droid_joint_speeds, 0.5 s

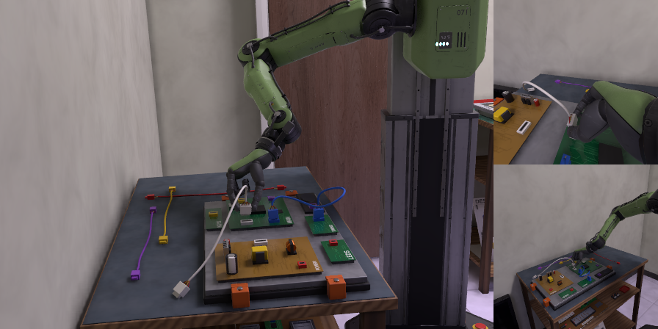R joints -37 71 113 -58 147, 401 -497 857, 56 7 -83, 17 -98 3, 10, tips 15 30 124, 16 65 125, 7 45 62, -11 43 56. Torso joints 711. Base. Camera 1526 -345 1271, -96 -12 -27, -11 99 -5

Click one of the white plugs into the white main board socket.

[0.08, -0.12, -0.06, 0.03, -0.17, 1.00, 0.000, 0.000, 0.000, 0.000, 0.000, 0.000, 0.000, 0.000, 0.000, 0.000, 0.000, 0.000, 0.000, 0.000, 0.000, 0.000]
